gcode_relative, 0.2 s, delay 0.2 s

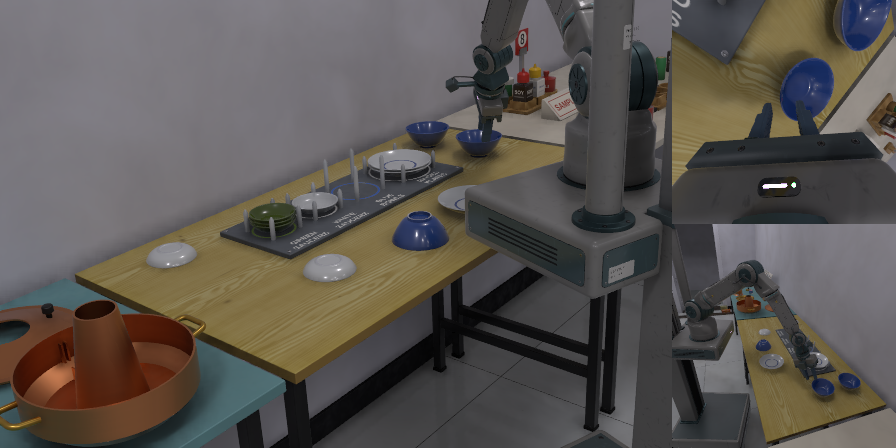R 661 -217 82, 38 -19 -90, 80 -41 43, 34. Base. Camera -897 1017 679, 82 -43 -38, -49 -87 -8

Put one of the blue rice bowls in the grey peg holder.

G91 G1 X1.5 Y-0.6 Z-6.9
